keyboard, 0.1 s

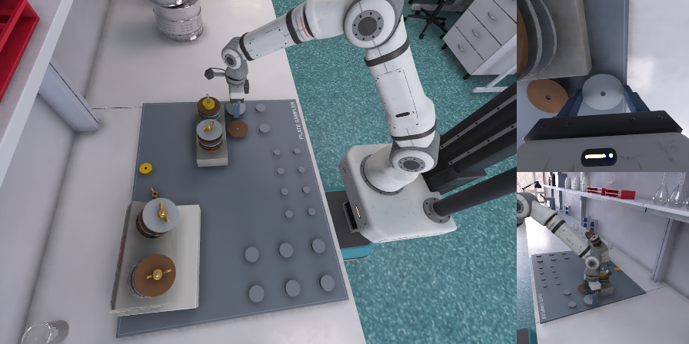R -19 681 628, 0 100 1, -13 -1 99, 75. Base. Camera 710, 9 89 45, 99 -10 0

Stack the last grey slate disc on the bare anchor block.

> r9 x11
